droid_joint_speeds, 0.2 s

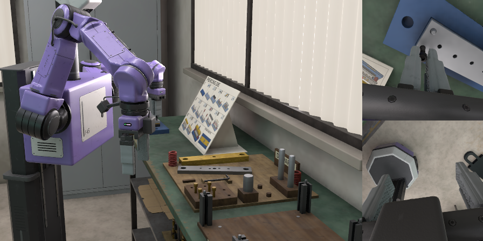R joints 165 -14 -33 111 44 -78 -18, 416 -384 1022, 0 0 -100, 0 -100 0, 94. L joints 81 134 92 90 65 104 156, 118 724 873, 1 -1 -100, -78 62 -1, 12. Torso joints 658. Base. Camera 794 -1401 1404, -24 94 -25, 97 25 0

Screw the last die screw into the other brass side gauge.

[0.00, 0.00, 0.00, 0.00, 0.00, 0.00, 0.00, 0.00, 0.05, -0.01, -0.07, -0.01, -0.01, -0.05, 0.02, 1.00, 0.000, 0.000, 0.000, 0.00]
